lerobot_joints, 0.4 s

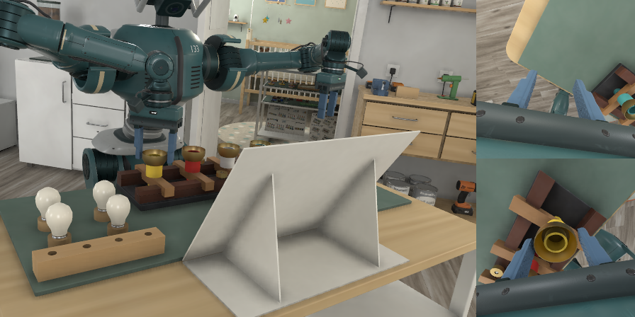R joints 116 47 -113 124 -77 78 -63, 365 -170 112, 0 0 -100, -71 -71 0, 66. L joints 119 81 -101 114 -78 104 -127, 362 387 190, 0 0 -100, 34 -94 1, 56. Torso joints 315. Base. Camera 1290 -630 444, -76 58 -30, 58 81 10
{"right_j1.pos": 115.7, "right_j2.pos": 47.2, "right_j3.pos": -113.0, "right_j4.pos": 124.0, "right_j5.pos": -77.5, "right_j6.pos": 77.6, "right_j7.pos": -63.2, "right_grip.pos": 60, "left_j1.pos": 119.2, "left_j2.pos": 81.2, "left_j3.pos": -101.0, "left_j4.pos": 114.0, "left_j5.pos": -78.4, "left_j6.pos": 104.1, "left_j7.pos": -126.5, "left_grip.pos": 51, "t1.pos": 314.8, "forward.pos": 0.0, "left.pos": 0.0, "turn_left.pos": 0.0}

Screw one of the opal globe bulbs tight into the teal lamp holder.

{"right_j1.pos": 116.7, "right_j2.pos": 47.4, "right_j3.pos": -112.0, "right_j4.pos": 123.9, "right_j5.pos": -76.1, "right_j6.pos": 78.7, "right_j7.pos": -63.5, "right_grip.pos": 64, "left_j1.pos": 119.2, "left_j2.pos": 81.3, "left_j3.pos": -101.0, "left_j4.pos": 114.1, "left_j5.pos": -78.4, "left_j6.pos": 104.1, "left_j7.pos": -126.5, "left_grip.pos": 51, "t1.pos": 314.9, "forward.pos": -0.1, "left.pos": 0.0, "turn_left.pos": 0.0}
